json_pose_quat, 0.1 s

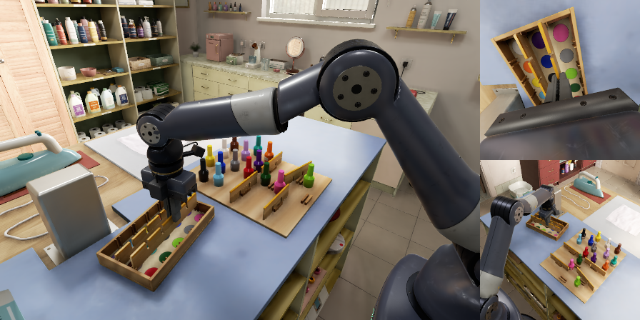R 609 230 67, 0 0 -100, -97 -24 0, 3. Base. Camera 205 499 492, 53 -68 -51, -78 -63 2
{"arm": {"position": [0.609, 0.230, 0.067], "rotation": [0.000, 0.788, -0.615, -0.001], "gripper": 0.003}, "base": [0.000, 0.000, 0.000]}

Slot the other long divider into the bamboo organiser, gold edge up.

{"arm": {"position": [0.609, 0.230, 0.048], "rotation": [-0.002, 0.788, -0.616, 0.002], "gripper": 0.004}}
